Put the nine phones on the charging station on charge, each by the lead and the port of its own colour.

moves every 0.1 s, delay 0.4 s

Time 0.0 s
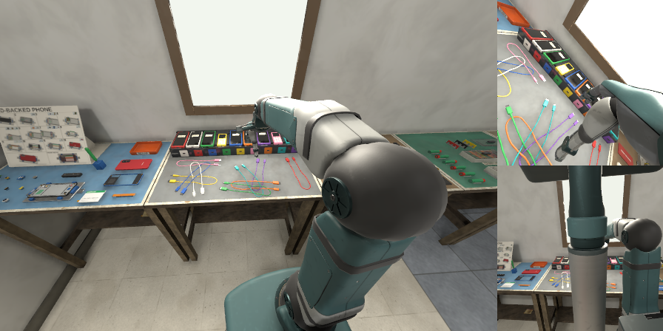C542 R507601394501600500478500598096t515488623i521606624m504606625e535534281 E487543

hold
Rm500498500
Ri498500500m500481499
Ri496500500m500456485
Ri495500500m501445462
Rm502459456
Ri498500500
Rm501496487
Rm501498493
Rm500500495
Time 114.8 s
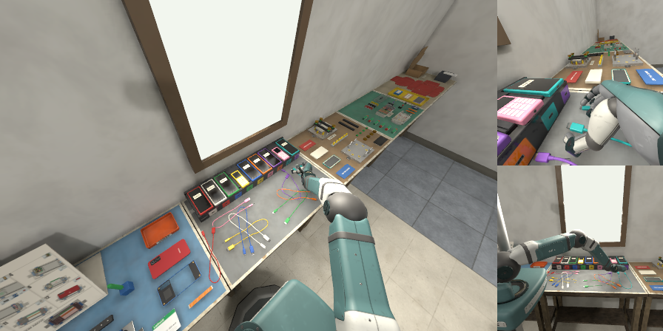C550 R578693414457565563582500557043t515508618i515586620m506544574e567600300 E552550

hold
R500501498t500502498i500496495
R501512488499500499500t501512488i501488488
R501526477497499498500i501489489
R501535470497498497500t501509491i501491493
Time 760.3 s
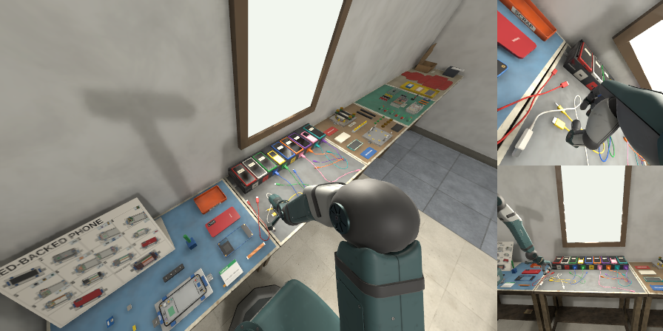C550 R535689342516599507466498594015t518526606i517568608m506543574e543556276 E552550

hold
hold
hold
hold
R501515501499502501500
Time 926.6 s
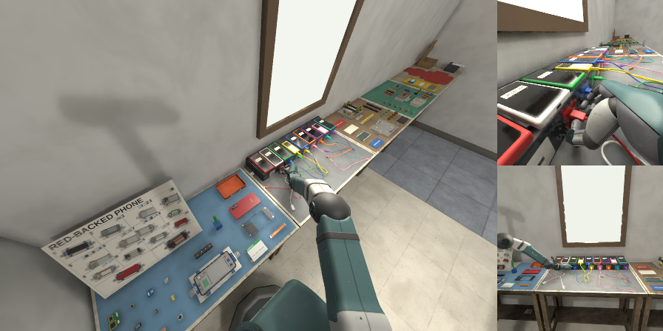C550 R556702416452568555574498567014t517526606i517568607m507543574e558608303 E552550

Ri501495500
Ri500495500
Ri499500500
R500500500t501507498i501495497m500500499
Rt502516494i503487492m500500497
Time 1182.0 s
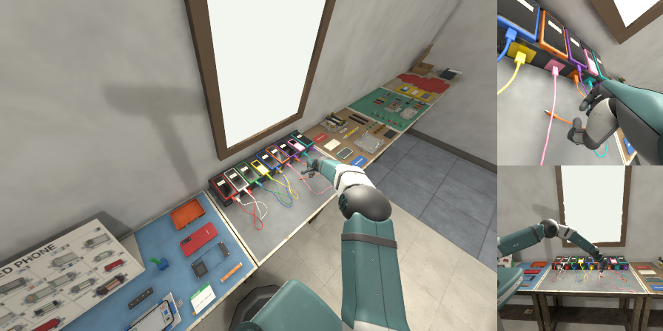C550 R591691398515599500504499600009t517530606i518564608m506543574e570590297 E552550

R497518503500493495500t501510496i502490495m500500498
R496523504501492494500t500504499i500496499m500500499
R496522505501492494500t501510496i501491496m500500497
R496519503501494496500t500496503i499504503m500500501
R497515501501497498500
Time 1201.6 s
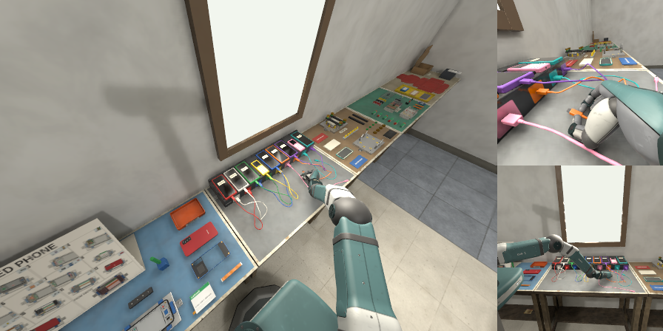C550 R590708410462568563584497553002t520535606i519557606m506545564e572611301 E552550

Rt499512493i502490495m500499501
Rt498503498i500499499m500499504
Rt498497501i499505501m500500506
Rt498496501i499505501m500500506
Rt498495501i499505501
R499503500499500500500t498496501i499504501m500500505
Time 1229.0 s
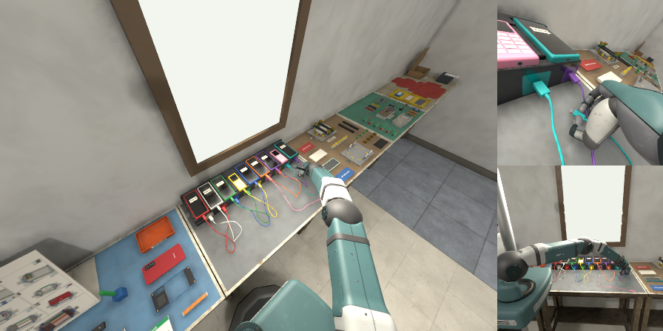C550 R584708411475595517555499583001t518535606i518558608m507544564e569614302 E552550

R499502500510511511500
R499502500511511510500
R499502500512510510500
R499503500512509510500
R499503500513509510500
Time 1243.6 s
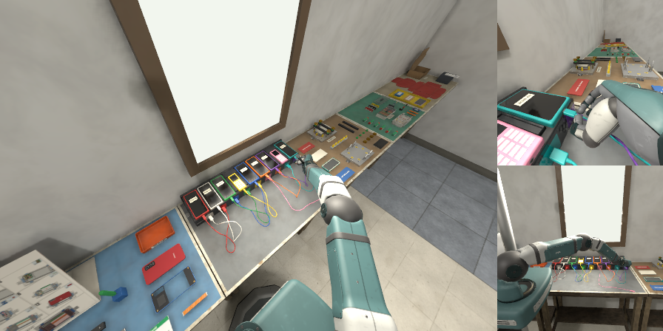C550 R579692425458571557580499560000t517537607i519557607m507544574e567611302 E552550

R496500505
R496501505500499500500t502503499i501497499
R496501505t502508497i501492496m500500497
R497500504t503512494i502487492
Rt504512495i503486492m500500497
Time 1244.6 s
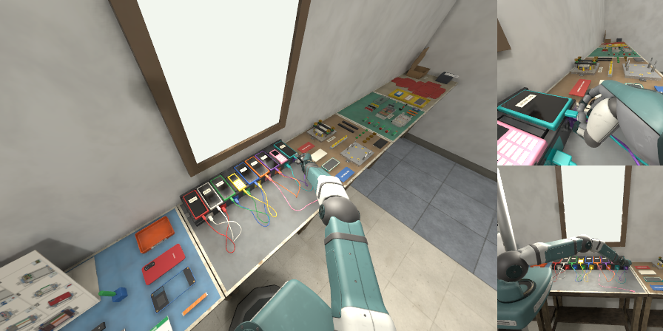C550 R578692426458570557579498561000t515543602i519555607m507544569e566613302 E552550

R497500502t503499502i500497499m500500497
R497500501t503498502i500497499
R498500500t503496503i500500499m500500501
R499500499t503492503i499506500m500500506
Rt502489503i498509500m499501507
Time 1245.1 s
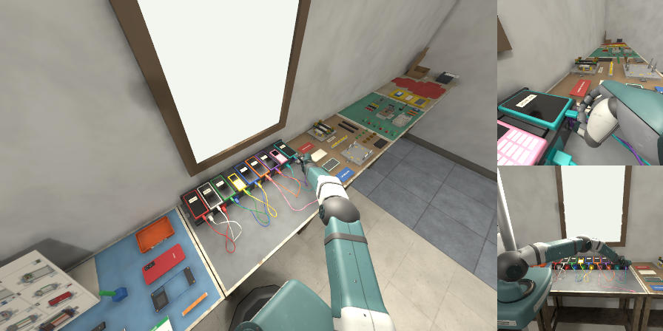C550 R578692426458571557579498561000t515542603i519555607m507544565e566613302 E552550

Rt502489503m499500506
Rt503491503m500499504
Rt503493503m500499503
Rt501499500
R502500499500500500500t500501500
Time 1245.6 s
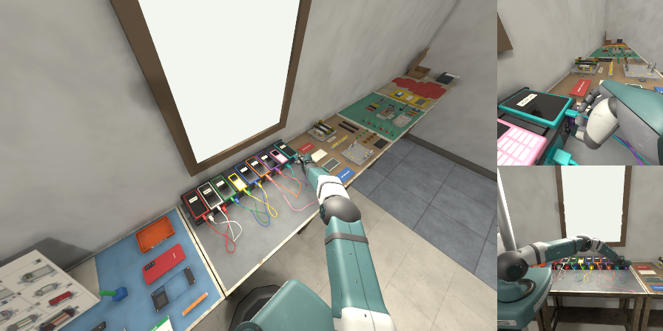C550 R578692426458571557579498561006t515533604i518563607m506545571e566612302 E552550

Rm500500501
Rt499501500m500500501
R499500500t499500500i500501500
hold
R500499499
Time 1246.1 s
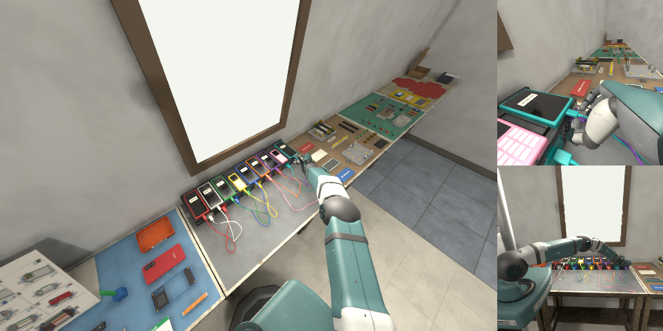C550 R578692426458571557579498561010t518529607i518565608m506543574e566612302 E552550

R504495493500501500500
R508489486500502501500t500501500
R510483478501503502500t501507497i501494497m500500498
R512480472502504502500t500502500i500499500m500500499
R512479467505505503500t501509496i502492496m500500498
R511481465506506505500t500498501i500500501m500500501
R507486469504507508500t501506497i501493497m500500499
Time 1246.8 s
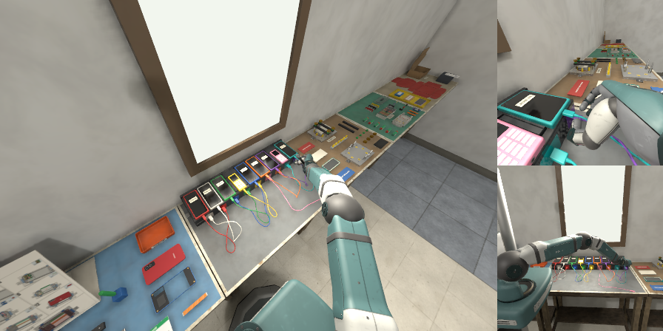C550 R581688421459570558581498559009t518530606i518564607m506543574e567603301 E552550

R504492475500508511500t500496502i499503502m500500501
R502496480495507512500t499497502i499503502
R502498482490507512500
R501498483487507512500
R501497484486507512500t500499500
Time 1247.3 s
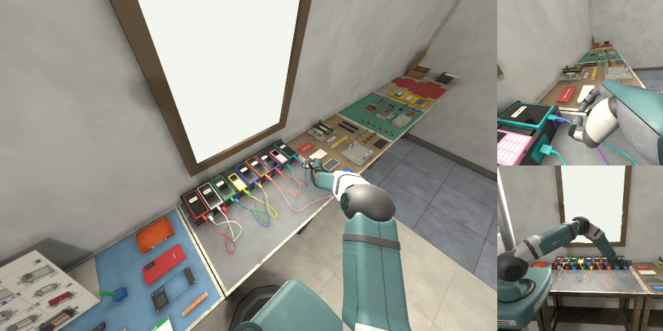C550 R585680406459562567586502551000t518536604i519558605m506543573e569584295 E552550

R501497484487508511500
R502497483487508511500
R502497483487509510500
R502496483486509510500
R501497483486509509500
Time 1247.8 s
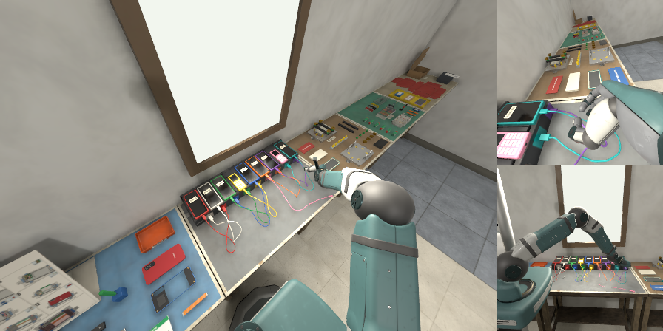C550 R586678397454564561589529535007t517531606i518562608m506543574e569576291 E552550

R501496483486509509500
R502497483487510509500
R502497484487510508500
R501498484486510508500
R501498484486510507500
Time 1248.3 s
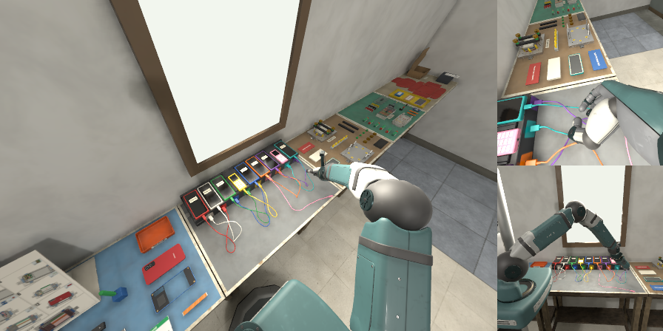C550 R586677386451570553585553509007t518531606i518562608m506543574e569571287 E552550

R500499484486511507500
R500500485486511506500
R499502486485510506500
R499503487485510505500
R499503487485511505500
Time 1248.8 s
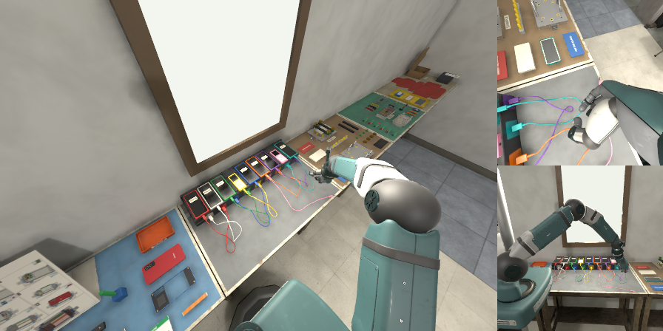C550 R587676378451574546577562482007t518531606i518562608m506543574e570570286 E552550

R499503486485511504500
R498503486485511503500
R498504487485511503500
R498504487485510502500
R499503487484510502500
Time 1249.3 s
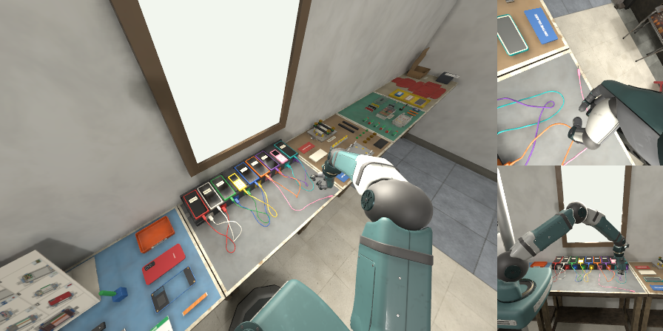C550 R586677371452580535564560451007t518531606i518562608m506543574e571574289 E552550

R499503486484510501500
R499503486484510501500
R499504487484510500500
R499504487484510499500
R498504487484509499500
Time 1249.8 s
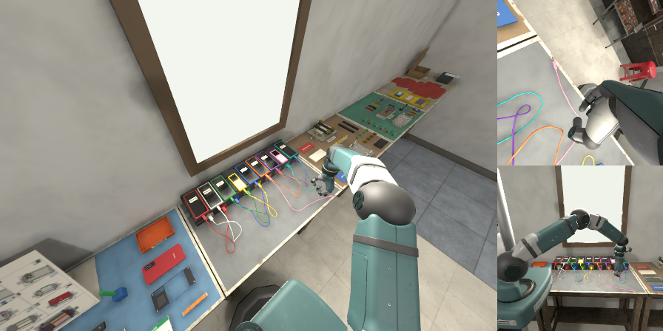C550 R585679363454586521549545426007t518531606i518562608m506543574e572583294 E552550

R498503487484509498500
R499503487483509498500
R499504486484509497500
R499504486488509495500
R499503488492509494500
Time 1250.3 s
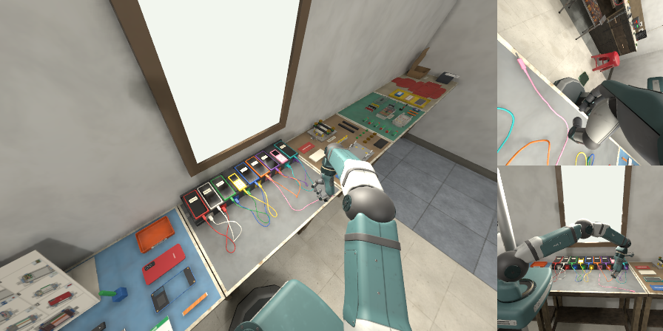C550 R585681356457590504535521409007t518531606i518562608m506543574e573596298 E552550

R499502492496505496500
hold
hold
R500500500500500500500
B505500500
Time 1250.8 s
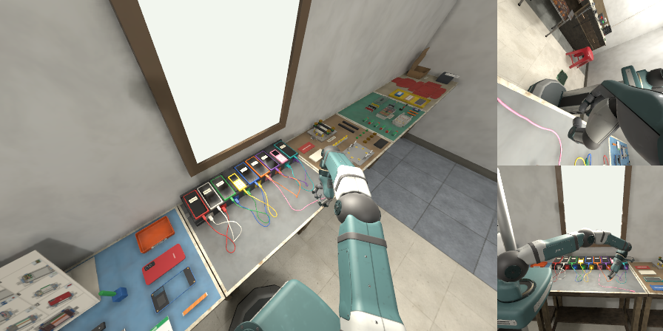C550 R584683349463593491520498402007t518531606i518562608m506543574e573604300 E552550

B517500500
B533500500
B546500499
B554500499
B557500499
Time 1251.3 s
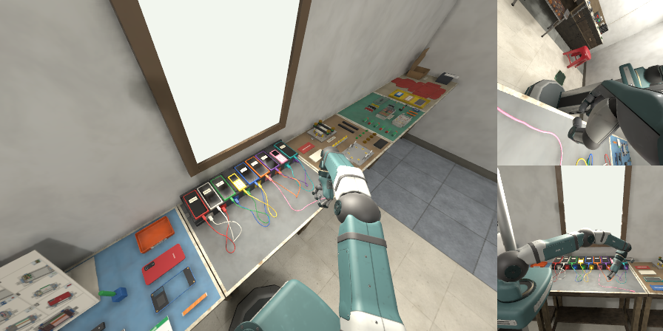C550 R585683349464593491519498402007t518531606i518562608m506543574e574603300 E552550

B554500499
B543500499
B529500499
B513500500
hold
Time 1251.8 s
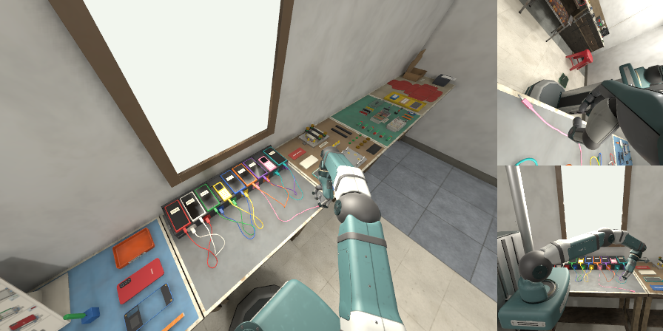C550 R584683348463593490519497402007t518531606i518562608m506543574e572604299 E552550

hold
hold
hold
R502512498
R502523496500500501500
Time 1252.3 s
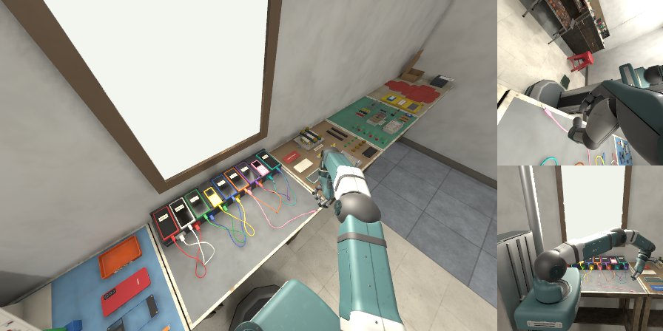C550 R584683348464593490519497402007t518531606i518562608m506543574e573604300 E552550

R503530495499499502500
R504530496
R504529496500500501500
R503527496500500501500
R502517497
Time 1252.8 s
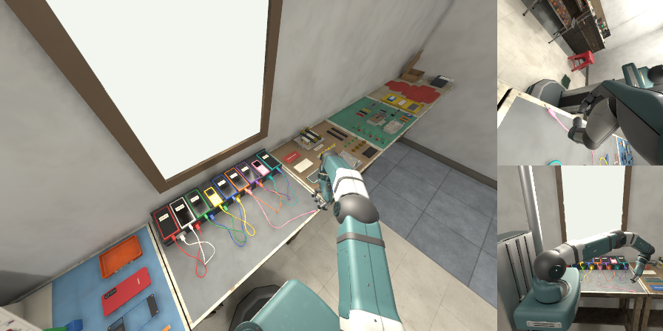C550 R585691347462592490520497402007t518531606i518562608m506543574e574609300 E552550

R501507499
hold
hold
R499506500
R499512500
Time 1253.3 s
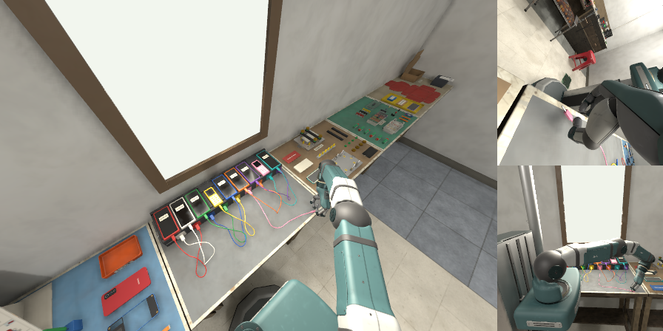C550 R586701345461591489520497402007t518531606i518562608m506543574e575617300 E552550

R499513499
R499509500
R500507500
R500506500
hold
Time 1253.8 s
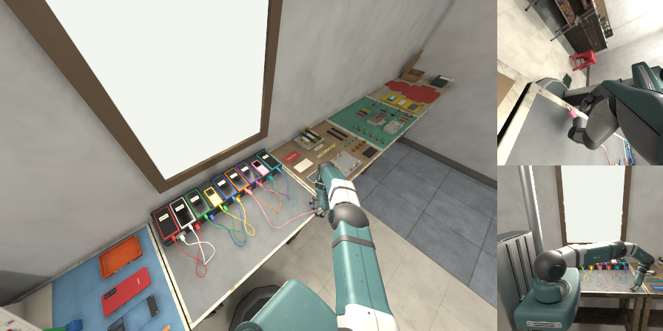C550 R586705345461591489520497402007t518531606i518562608m506543574e575621300 E552550

hold
Rt500505500i500495500
R500503500
hold
R500504500i500496501
Ri500496501
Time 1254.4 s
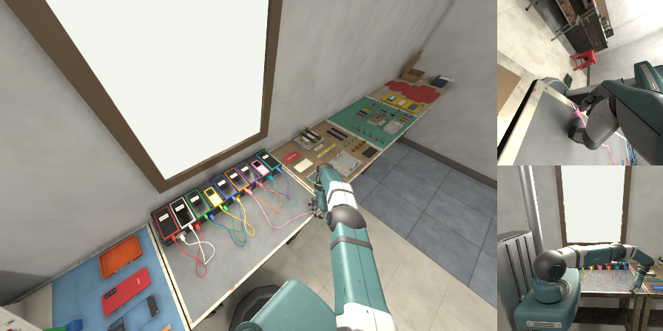C550 R586707346461591489520497402007t517531606i518563607m506543574e575623300 E552550

Rt500501501
Rt500497501i500495501
Rt500500499i500498499
R500505501501499501500t501504497i501495497m500500498
R500504501t502508496i502492496m500500497
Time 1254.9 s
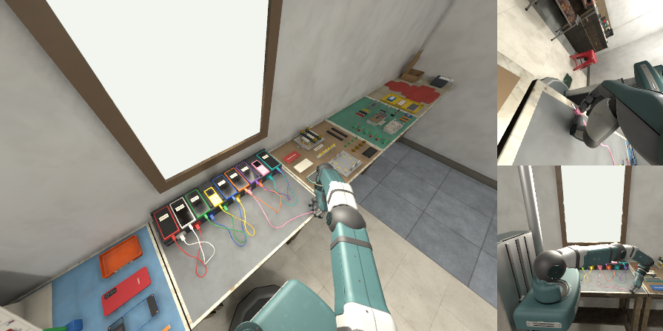C550 R586707346461591489520497402000t517536606i518559607m506543574e575623300 E552550

R501503500t502508496m500500497
R501503500500500500500m500500497
Ri501492497m500500497
Rm500500497
Rt501508496m500500497
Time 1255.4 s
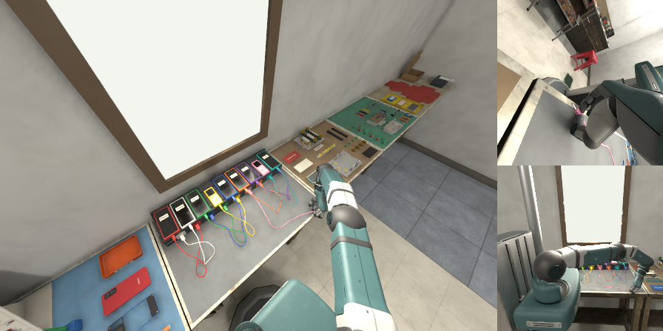C550 R585707346461591489521498402000t518537605i519557606m506543571e575622300 E552550

R500500501500500500500m500500497
R500497501
R500494501500499501500i501491496m500500497
R499489500500498502500t501506497i501494497
R497487501501497502500t500503499i500497499m500501498
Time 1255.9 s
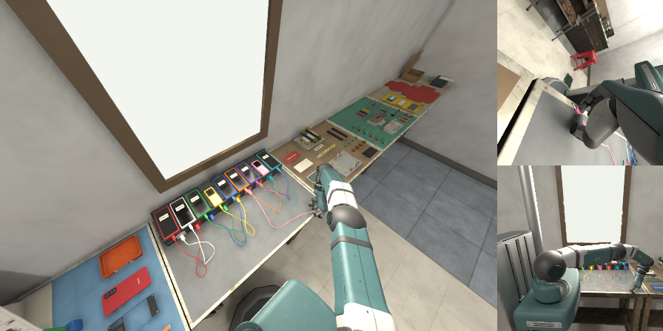C550 R585707346461592489520497402000t518537605i519557607m506543567e575622300 E552550

R494485504506494503500
R492486504511492503500m500501499
R493489502515491503500t501504498i501495498m500501499
R496494499517491503500t501506497i501494497
R497497499517490502500
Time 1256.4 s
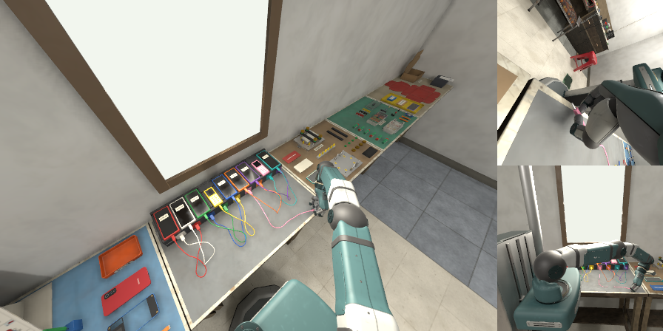C550 R584702346459591490525501403000t518536606i519557608m506544563e574615300 E552550

R498498499517490502500t500508496i501493496
R497499499517490501500t501509496i502492496
R498499499517490500500t501510495i502491495
R497499500517490500500
R498499500516489499500
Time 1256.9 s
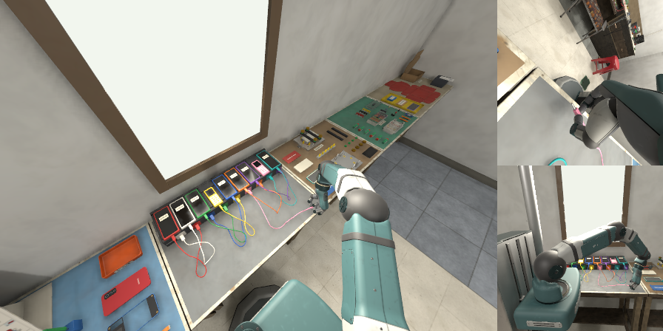C550 R581699348455589509541530414000t518536606i519557608m506545562e572590296 E552550

R498499500516489499500t501508496i501492495
R498499500516489498500t500505498i500494497
R497499500516489497500t500504499i500495498
R497499499516489497500
R498499499516489496500t501504498
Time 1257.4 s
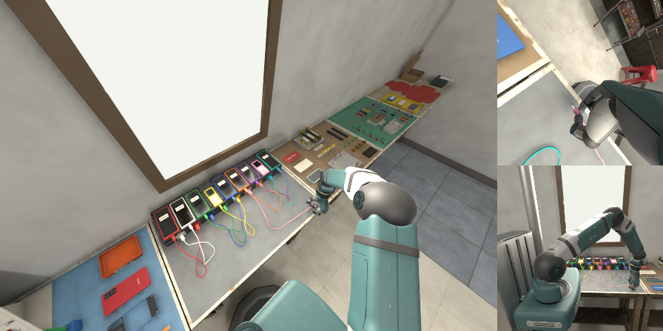C550 R580699348452584526556552435000t518537606i519557608m506545562e571576290 E552550

R499500499515489496500
R498500500515489495500
R498500500515489494500
R498500499515489494500
R499501499515489493500
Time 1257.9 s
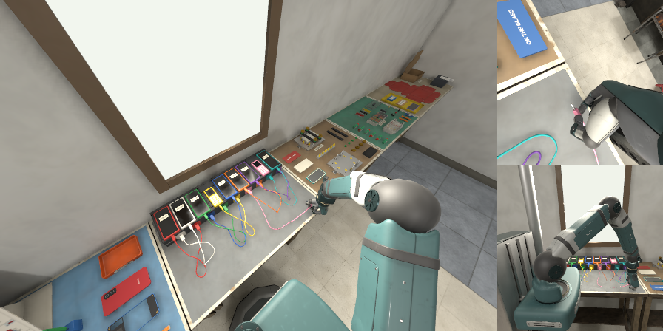C550 R579698348451578538569562462000t518536606i518556608m506545562e570568285 E552550

R499501499515490492500
R499501499514490492500
R498501499514490491500
R498501500514490491500
R498501500514491490500
